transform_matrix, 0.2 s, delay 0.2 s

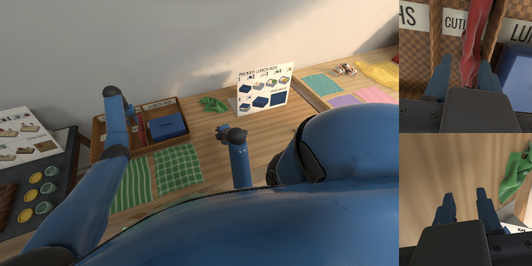R 423 -265 890, 58 -4 -81, 81 2 58, 32. L 688 189 877, 0 -1 -100, -5 -100 0, 40. Base. Camera 94 -24 1536, 49 -18 -85, -35 -94 0
right matrix: 0.004 0.812 0.584 0.423 0.999 0.024 -0.041 -0.265 -0.048 0.584 -0.811 0.890; gripper: 0.032
left matrix: 0.999 -0.052 0.004 0.688 -0.052 -0.999 -0.005 0.189 0.004 0.005 -1.000 0.877; gripper: 0.040
base: 0.000 0.000 0.000

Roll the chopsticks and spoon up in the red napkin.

right matrix: 0.004 0.811 0.584 0.423 0.999 0.024 -0.041 -0.265 -0.048 0.584 -0.810 0.890
left matrix: 0.977 -0.213 0.028 0.689 -0.212 -0.976 -0.037 0.194 0.035 0.031 -0.999 0.874; gripper: 0.048
